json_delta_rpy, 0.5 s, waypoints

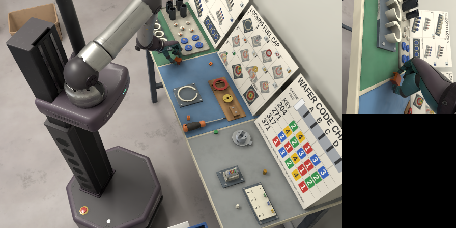R 176 547 19, 58 -3 -81, 5 100 0, 21, tips 15 21 124, 15 71 125, 6 43 74, -10 40 66, -21 39 59. Base. Camera 674 -592 1275, -25 53 -81, 92 40 -3

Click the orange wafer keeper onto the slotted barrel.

{"arm": {"position": {"x": 0.0, "y": 0.0, "z": -0.1}, "rotation": {"roll": 0.1, "pitch": 0.0, "yaw": 0.0}, "grip": 0.00, "thumb": {"thumb_x": 0.6, "thumb_y": 11.2, "thumb_z": -0.9}, "index": {"index_x": 0.6, "index_y": -10.6, "index_z": -0.8}, "middle": {"middle_x": 0.0, "middle_y": 0.2, "middle_z": -1.3}, "ring": {"ring_x": 0.5, "ring_y": 0.0, "ring_z": -0.8}, "little": {"little_x": -0.1, "little_y": 0.5, "little_z": -0.3}}, "base": {"forward": -0.2, "left": 0.1, "turn_left": 0.0}}
